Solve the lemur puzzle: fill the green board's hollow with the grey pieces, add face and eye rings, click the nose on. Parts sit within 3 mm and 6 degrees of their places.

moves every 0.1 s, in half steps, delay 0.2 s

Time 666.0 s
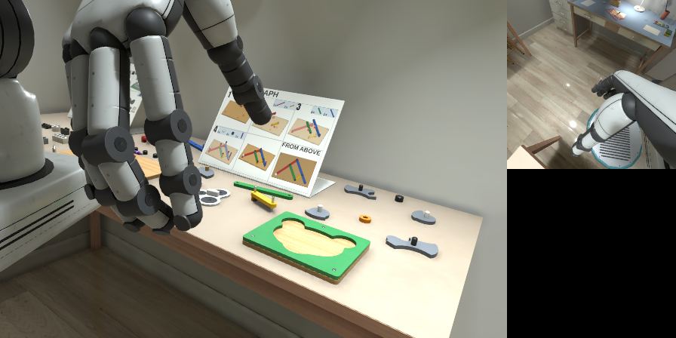C517 R495518326547588513465531412136t521485675i530648677m506649678r482650673l460647646e380418377

hold
B505501500
B517504500
B533508500
B545510500
B550511499
B546511499
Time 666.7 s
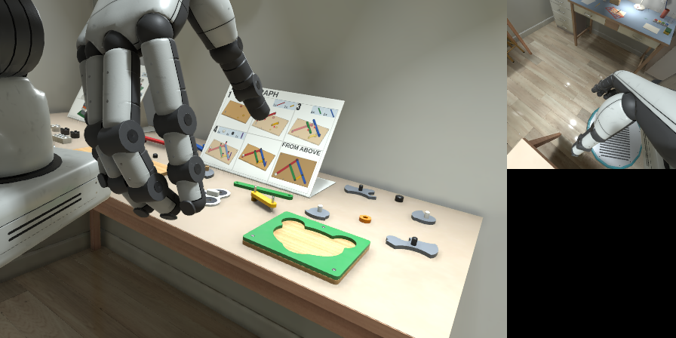C517 R494518339547588513465532412136t521485675i530648677m506649678r482650673l460647646e380418390

R500500497 B535509500
B521505500
hold
hold
hold
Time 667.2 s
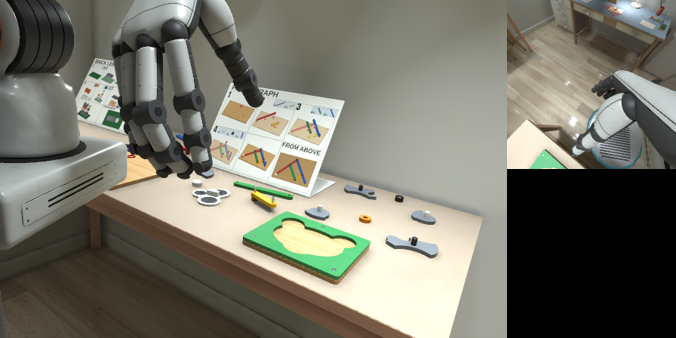C517 R494518356547588512465531412136t521484675i530648677m506649678r482650673l460647646e379418406

hold
hold
hold
hold
Rm500499500
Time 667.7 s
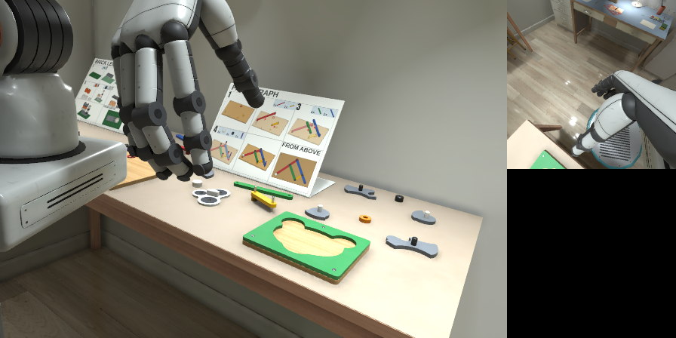C517 R494518355547588513465531412136t521484675i530648677m506649678r482650673l460647646e379418406

Ri498500500m500483501r500491501l500499501
Ri495500500m500438481r500454496l502475509
Ri493500499m502420447r502415462l507431500
Ri494500499m503441437r503426433l510414462
Rm502478456r502464433l506443435
Rr501492467l502483445
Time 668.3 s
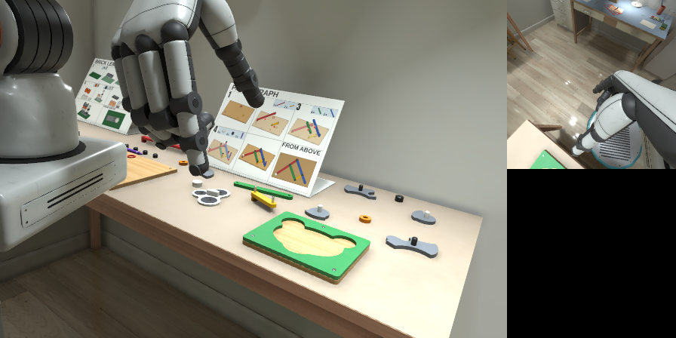C517 R494518355547588513465531412100t521484675i522648676m508563620r485559618l469560626e379418406

Rm501499492r501499492l501500478
Rm501500494r501500497l501500497
Rr501500497l501500497
Rr500500497l501500497
Rr500500497
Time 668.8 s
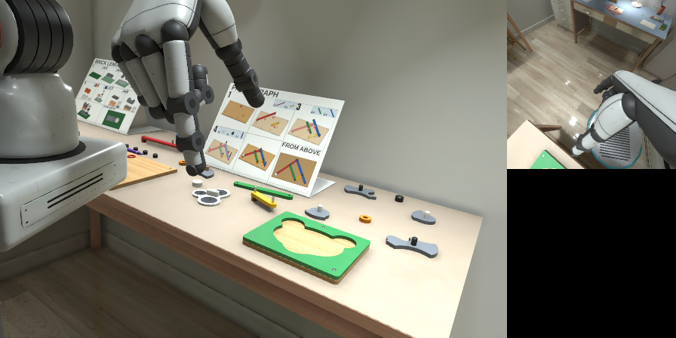C517 R494518355547588513465531412099t521484675i522648676m509562606r486557597l470555587e379418406

Rl500500498
Rr500501498
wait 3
R511500511500496500500t500501501i500495502
R527500524500490500500t500506501i500486502
R549498541500480500500t500512502i500482502
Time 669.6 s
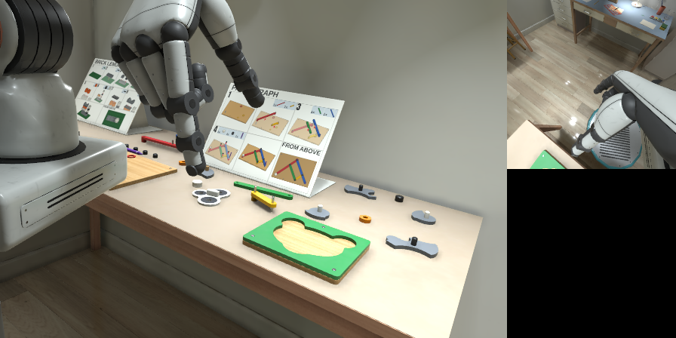C517 R495518356547588513466531411099t521484675i522647676m509562606r486557594l470555585e380418405

R568498556500474500500t500514501
R578500566499470502500i500490499
R582500570497470500500t500505500i500489500
R582500570497472500500t500506500i500489500
R582498570496472502500t500509500i500487496
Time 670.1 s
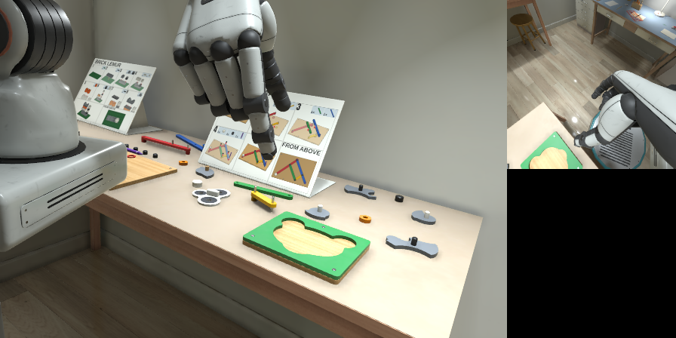C517 R512518371541589521486529405070t521501677i522623678m509562606r486557594l470555585e392414398

R584498571496472502500t500509499i500488491
R582500570496476499500t500509499i501488483
R582500570494478498500t500510500i502489483
R581500571496478499500t500510497i502490489
R581500571497480498500t500511490i501490496
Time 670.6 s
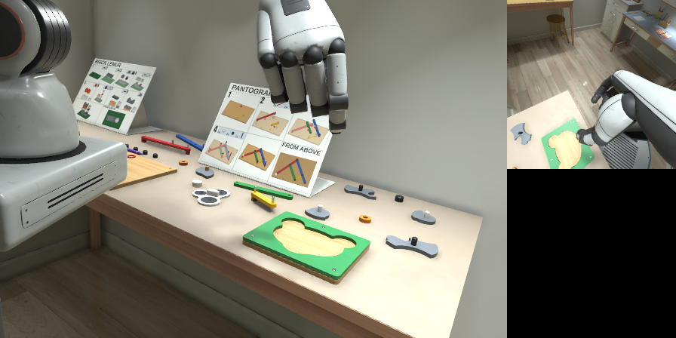C517 R534518390534591524508523403045t522515677i523601660m509562606r486557594l470555585e413411396

R581500569495482496500t501512481i501494499
R581500569495482496500t501510482i500495500
R580500570495484496500t501510489
R580500570497486495500t501509496i500498500
R580498570495486493500t501508499
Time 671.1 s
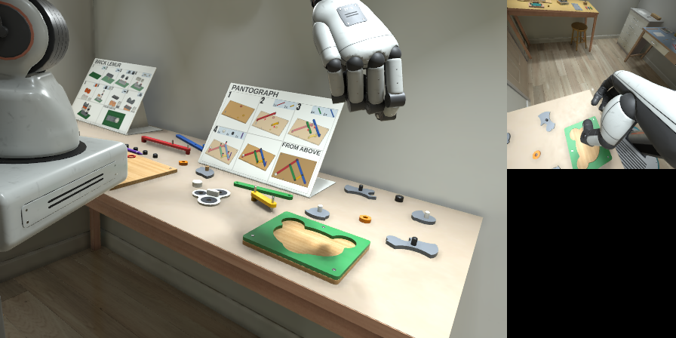C517 R556518409530592525524518405022t523533656i524591657m509562605r486557594l470555585e434413401

R580498570495486493500t501506500
R580500570495488493500t501503500
R578500569496488492500t500498499i500498499
R578498569496488492500t500502498i501494498m500500497r500500497l500501498
R578498569497490490500t500500499i500499500m499500500r500500499l500501500
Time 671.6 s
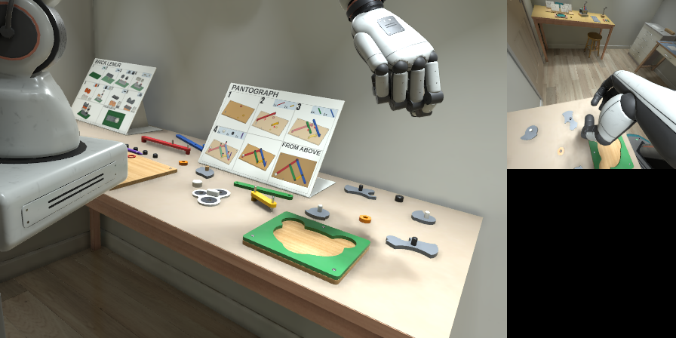C517 R580519430530592523537511408013t524541654i525590656m509562605r486557594l470555585e452421410

R578500569497490490500t500502501i499502501l500500501
R576504568496490489500i499503501m500500502r500500501
R576510565497492488500
R572528564497494488500
R565546556496494489500
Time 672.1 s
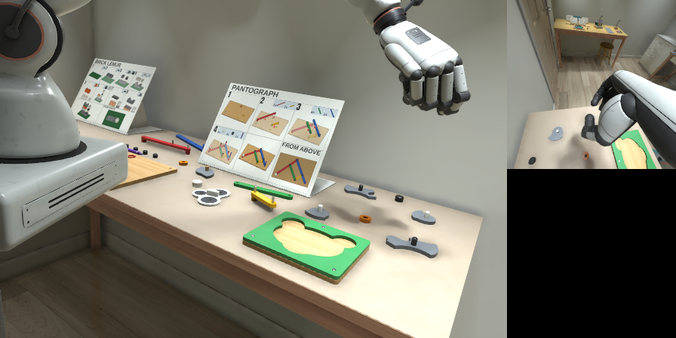C517 R600520447534591522544505411012t524543655i525590657m509561605r486557593l470555585e469435421

R556568549495496493500
R547580540497498495500
R536592531497500495500
R528596522495502496500
R520598516
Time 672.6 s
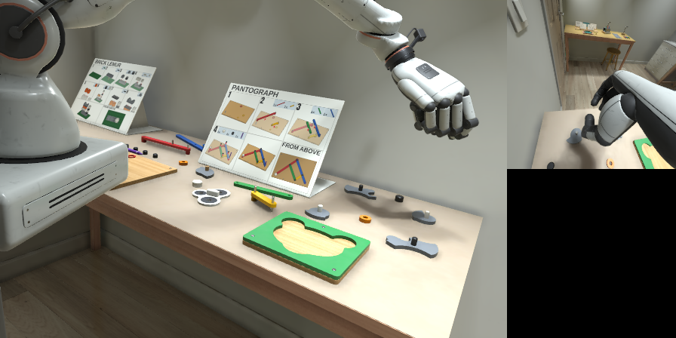C517 R615539460537591519547499412011t524543655i525590657m509561605r486557593l470555585e483456431

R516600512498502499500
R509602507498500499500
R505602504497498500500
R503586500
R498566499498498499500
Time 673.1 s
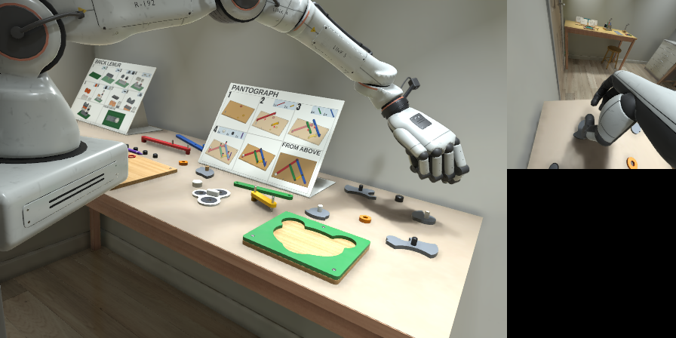C517 R620570464536592515547496412011t524543655i525590657m509561605r486557593l470555585e490478436

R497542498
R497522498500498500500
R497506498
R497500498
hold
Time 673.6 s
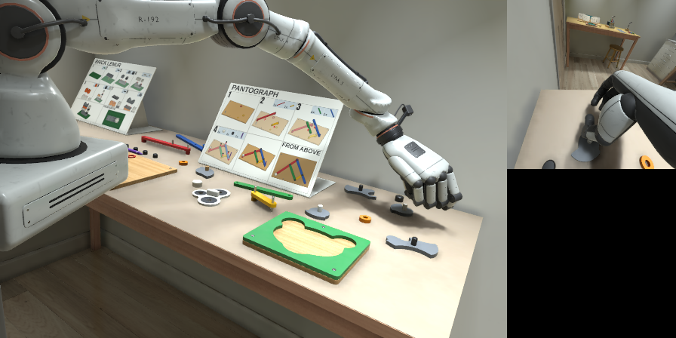C517 R620578464536592515548496412011t524543655i525590657m509561605r486557593l470555585e491485437

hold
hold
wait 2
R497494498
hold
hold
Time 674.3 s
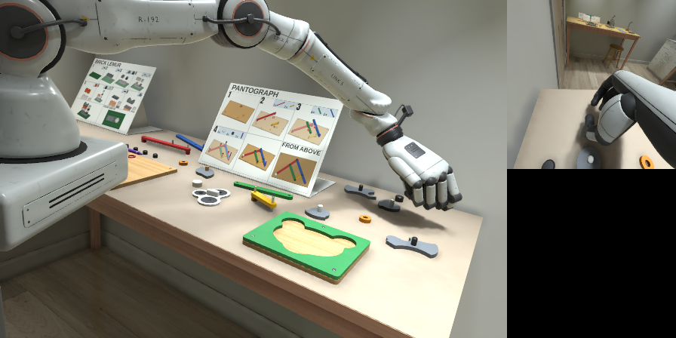C517 R619578464536592515548496412011t524543655i525590657m509561605r486557593l470555585e491485437

hold
R494486501500498500500
R489474507
R471468523500492500500
R452476541500484500500
R440486550500480500500
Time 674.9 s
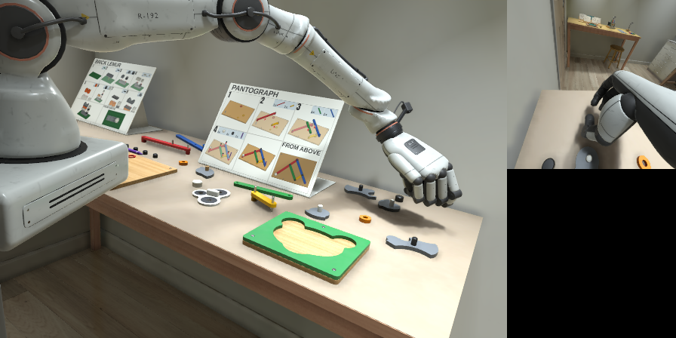C517 R618575465536592516549496413011t524543655i525590657m509561605r486557593l470555585e489478437

R442502548500480503500
R453520540500484503500
R467530525502492501500
R482526514
R492512504500500500500
